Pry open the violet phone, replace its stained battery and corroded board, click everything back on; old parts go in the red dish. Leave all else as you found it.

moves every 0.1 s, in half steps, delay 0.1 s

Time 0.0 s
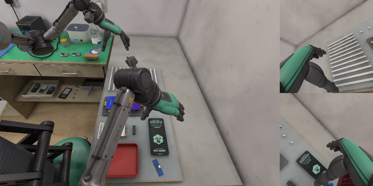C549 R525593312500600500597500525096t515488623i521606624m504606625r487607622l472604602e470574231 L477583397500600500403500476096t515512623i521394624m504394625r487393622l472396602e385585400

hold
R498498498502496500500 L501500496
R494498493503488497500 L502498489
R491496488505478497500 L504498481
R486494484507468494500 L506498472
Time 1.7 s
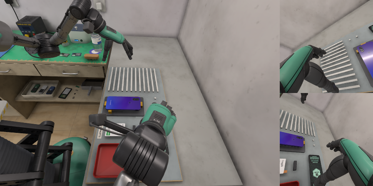C549 R516590301505597525541475588096t515488623i521606624m504606625r487607622l472604602e459577203 L481583377500600500403500476096t515512623i521394624m504394625r487393622l472396602e395587397

R486496483509464494500
R486496483509464494500
R488496482509464494500
R488496484509464494500
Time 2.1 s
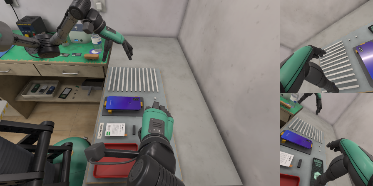C549 R512589297501594534512467593096t515488623i521606624m504606625r487607622l472604602e457578200 L481583377500600500403500476096t515512623i521394624m504394625r487393622l472396602e395587397

R489496486507468496500
R492496490505476497500
R497498495503486497500
hold
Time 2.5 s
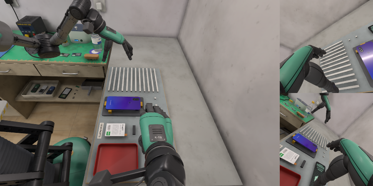C549 R511588295498593538494462592096t515488623i521606624m504606625r487607622l472604602e458578201 L481583377500600500403500476096t515512623i521394624m504394625r487393622l472396602e395587397

hold
hold
B501504497
B504514490
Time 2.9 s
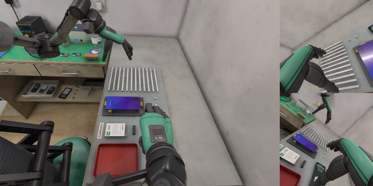C549 R511588295497593538493462592096t515488623i521606624m504606625r487607622l472604602e458579201 L481583377500600500403500476096t515512623i521394624m504394625r487393622l472396602e395587397

R498500502 B509528481
B513541473
B516550466
B518556462
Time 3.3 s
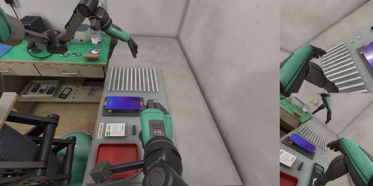C549 R512588300500592538499462592096t515488623i521606624m504606625r487607622l472604602e454579208 L488583384500600501402500482096t515512623i521394624m504394625r487393622l472396602e401587407

B519557461
B518553463
B515546467
B512537474
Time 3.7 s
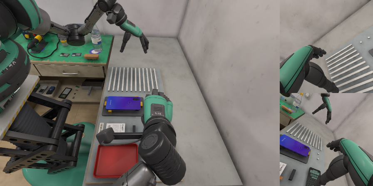C549 R515588311504593537510462592096t515488623i521606624m504606625r487607622l472604602e447579226 L501584397500600500400500494096t515512623i521394624m504394625r487393622l472396602e417587429

B508525483
B503511493
hold
hold
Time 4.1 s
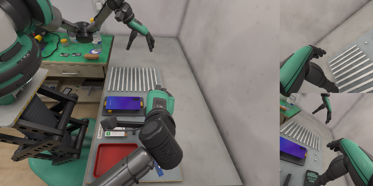C549 R517588314506593537514462592096t515488623i521606624m504606625r487607622l472604602e444579234 L506584401500600500400500498096t515512623i521394624m504394625r487393622l472396602e426587439

hold
hold
hold
hold
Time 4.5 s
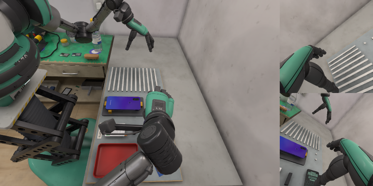C549 R516588314506593537514462592096t515488623i521606624m504606625r487607622l472604602e444579234 L506583400500600500400500498096t515512623i521394624m504394625r487393622l472396602e426587438

hold
hold
hold
hold
Li499500500m500505500r500501500
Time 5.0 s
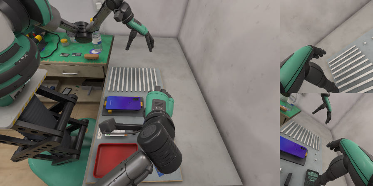C549 R516588314506593537514462592096t515488623i521606624m504606625r487607622l472604602e444579234 L506583400500600500400500498096t515512623i521394624m504394625r487393622l472396602e426587438

Li497500500m500529496r500518501l500505503
Li496500500m501553477r501547490l503533506
Li495500500m502552460r502563461l507560489
Lm502531455r502544450l507557460
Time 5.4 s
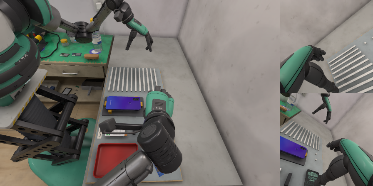C549 R516588314506593537514462592096t515488623i521606624m504606625r487607622l472604602e444579234 L506583400500600500400500498081t515512623i518395624m505437612r488428618l474417609e426587438

Lm501511471r501518457l502530455
Ll501505469
Lr501500493
Ll501500496
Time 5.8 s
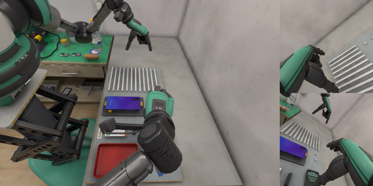C549 R516588314506593537514462592096t515488623i521606624m504606625r487607622l472604602e444579234 L506583400500600500400500498072t515512623i515395624m506456575r489460568l478461564e426587438

Lr500500499
hold
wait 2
Rt504502501i500502499
Rt531521502i501510496m500507499r500502499
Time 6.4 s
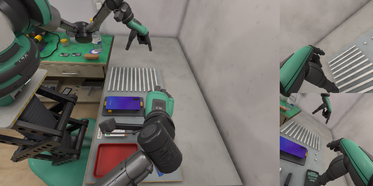C549 R516588314506593537514462592096t516488623i521606624m504606625r487607622l472604602e444579234 L506583400500600500400500498072t515512623i515395624m506457575r490460566l479461560e426587438

Rt555551491i503526485m500518496r499512496l498504498
Rt554578471i505533477m500531489r497520491l494509493
Rt520588454i505528477m500537480r496532480l490515487
Rt490568460i503517483m500524485r496524482l490515485
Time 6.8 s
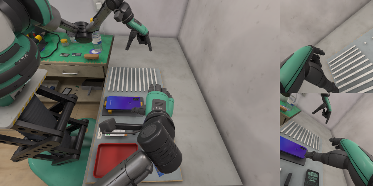C549 R516588314506593537514462592058t579564599i525635606m504638615r485628612l467611598e444579234 L506583400500600500400500498072t515512623i515395624m506457575r490460566l479461560e426587438

Rt480538477i501508491m501512491
Rt489512493i500502498m501504496r499501499l497503496
Rt494497504i494482515m500484511r500492508l499502498
Rt493482511i491448527m499437520r502461520l502483511
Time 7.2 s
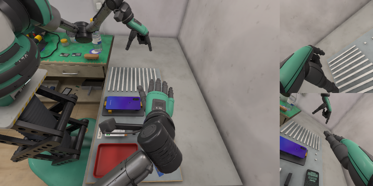C549 R516588314506593537514462592030t561600576i526640601m505650605r483641602l461618591e444579234 L506583400500600500400500498072t515512623i515395624m506457575r490460566l479461560e426587438

Rt484468512i491421523m500403492r505416504l509444511
Rt472458503i497430509m502416456r507411462l515423484
Rt470462494i500460499m505457451r505444448l513441459
Rt479474494m502491477r503483463l510477460
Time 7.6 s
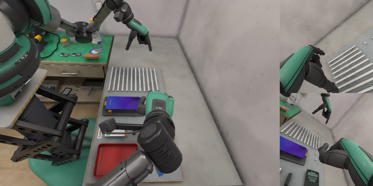C549 R516588314506593537514462592000t533558586i517556627m506545582r490542580l474541580e444579234 L506583400500600500400500498072t515512623i515395624m506457575r490460566l479461560e426587438

Rm500499492l504497483
Rt495496498i500497499m500500497r500499495l501500495
Rt497498498i501494498r500500496l500500497
hold
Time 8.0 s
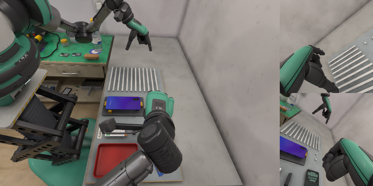C549 R516588314506593537514462592000t522545582i517551625m506544574r490540567l478538561e444579234 L506583400500600500400500498072t515512623i515395624m506457575r490460566l479461560e426587438

hold
hold
R499512515506496501500 L498504490500508500500t500496501i500507502
R500526531512490499500 L497508478500518500500
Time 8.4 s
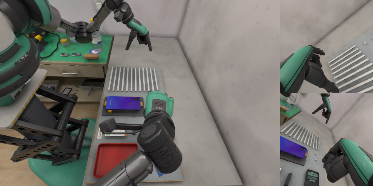C549 R516589315505592539513461591000t521544581i518548624m506544574r490540566l478538560e444579235 L505584399500600500400500500070t515511623i515396624m506457575r490460566l479461560e425587438

R500544547520482500500 L496516464500528500500t500496501i500506501
R502556557524478499500 L497520456500534500500t500496501i500504501
R500568559527478500500 L496522452500538500500t500487503i500512502m500500498r500500498l500499498
R501568553527478500500 L496520452500538500500t500496501i500503501m500500499r501500500l500500499
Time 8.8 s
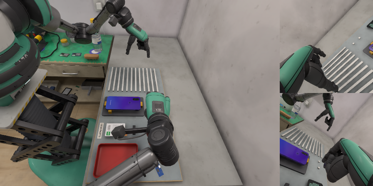C549 R517598325500585552501448585000t521544581i518548624m506544574r490540566l478538560e446585242 L505587392500600501402500520062t515507625i515403626m506457574r490460566l479461560e425588437

R499560535522482499500 L493520450498538500500t500488502i500511501m500500498r500500498l500500498
R499544515516488499500 L494520452498538500500t500480501i501519500m500500497r500500497l501500497
R498524502 L494522452500540500500t501474500i502526499
R500506500502498500500 L495520450500540500500t500511498i500485498m500500502r500500502l500500502
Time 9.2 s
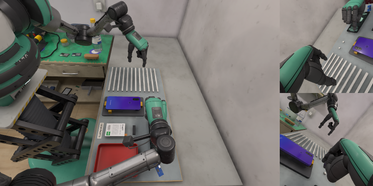C549 R516610332493577564492436576000t521544581i518548624m506544574r490540566l478538560e447591254 L504592381500600501412499547034t515488627i516422627m506457571r490460563l479461557e426590436

L495520450498538500500t500521497i499476498m500500502r500500502l500500503
L496520452498538500500m500500503r500500502l500500502
L494522452500538498500r500500501l500500501
L493520450500538498500
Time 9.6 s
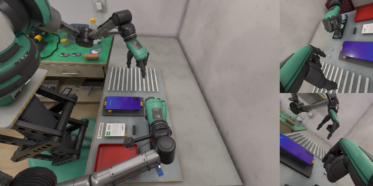C549 R516610332493576564491435576000t521544581i518548624m506544574r490540566l478538560e448591254 L503596371500600501430499571058t515503625i515403625m506457574r490460565l479461559e429591432

L496520452500538500500t500501500
L495520450498538500500
L493520450498538500500
L493520450500538500500
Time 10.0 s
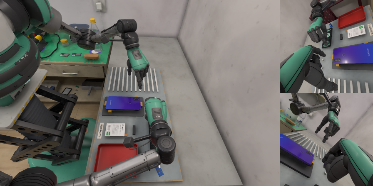C549 R516610332493576564491436576000t521544581i518548624m506544574r490540566l478538560e448591254 L502601360500600500453500588060t515505624i515402625m506457574r490460566l478461559e433591428

L496522452500538500500
L496522452500538500500
L494522452500538500500
L495526456500536500500
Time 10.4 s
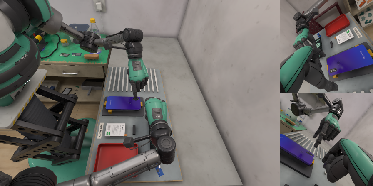C549 R516610332493577564491436576000t521544581i518548624m506544574r490540566l478538560e448591254 L500607348500600501484499599060t515505624i515402625m506457574r490460566l478461559e440592420

L496528470498526500500
L497528486498514500500
L497518495500506500500
hold
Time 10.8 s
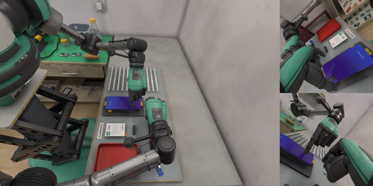C549 R516610332493576564491436576000t521544581i518548624m506544574r490540566l478538560e448591254 L500612344500600501497499600060t515505624i515402625m506457574r490460566l478461559e441592417

hold
hold
hold
R497514505 L490528502
R493530508 L482554502498500498500
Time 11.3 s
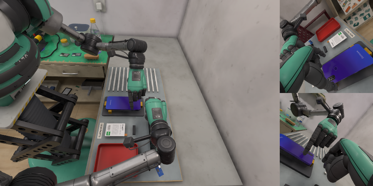C549 R516610332493576564491436576000t521544581i518548624m506544574r490540566l478538560e448591254 L500612344500600501497499600060t515505624i515402625m506457574r490460566l478461559e441592417

R488546513 L486546501
R487554515 L496524501
R490550512498500500500 L500512500
R495536507 L500508500
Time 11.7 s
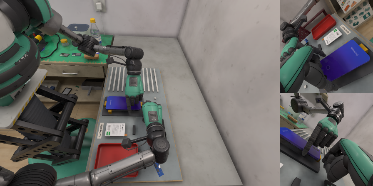C549 R514620335492576564491435576000t521544581i518548624m506544574r490540566l478538560e446594257 L497621344500600500497500600060t515505624i515402625m506457574r490460566l478461559e437595418

R497524503
R498518500
R498514498
R497514497i499502501
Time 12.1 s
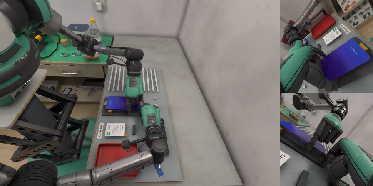C549 R514625335493577564491436576000t521544581i517548624m506544574r490540566l478538560e445595259 L497622344500600500497500600060t515505624i515402625m506457574r490460566l478461559e436595418

R497518497i499502501
R498522498
Ri500497499
R498520502
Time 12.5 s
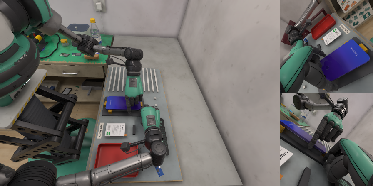C549 R514626334493576564491435576000t521544581i516553626m506544574r490540566l478538560e445595259 L497621344501600500497500600060t515505624i515402625m506457574r490460566l478461559e436595418

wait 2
Ri501494498 L502500500
Ri501493498
Ri501492498
Ri501492497 L504500501
Ri502491497
hold
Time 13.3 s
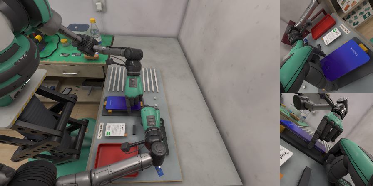C549 R514626334493576565491435575000t521544581i516553626m506544574r490540566l478538560e445595259 L497622344501600500497500600060t515505624i515402625m506457574r490460566l478461559e437595418

Ri502489497
Ri501489496
Lt500494500i500506500
Ri502488496 Lt500491499i500512494
